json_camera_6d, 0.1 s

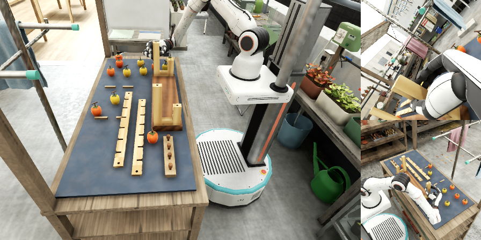R -142 -388 1230, 9 63 -77, -100 7 -7, 30, tips 21 38 177, 34 88 177, 9 90 177, -14 61 79, -31 59 72. Base. Camera 1484, 6 -76 -64
{"arm": {"position": [-0.142, -0.388, 1.230], "rotation": [-0.007, -0.772, -0.636, -0.996, 0.065, -0.068], "gripper": 0.030, "thumb": [0.021, 0.038, 0.177], "index": [0.034, 0.088, 0.177], "middle": [0.009, 0.090, 0.177], "ring": [-0.014, 0.061, 0.079], "little": [-0.031, 0.059, 0.072]}, "base": [0.000, 0.000, 0.000]}

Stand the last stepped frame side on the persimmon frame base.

{"arm": {"position": [-0.142, -0.386, 1.231], "rotation": [-0.008, -0.770, -0.637, -0.996, 0.066, -0.066], "gripper": 0.015, "thumb": [0.023, 0.054, 0.173], "index": [0.033, 0.081, 0.175], "middle": [0.008, 0.082, 0.174], "ring": [-0.015, 0.060, 0.079], "little": [-0.031, 0.059, 0.072]}, "base": [0.000, 0.000, 0.000]}
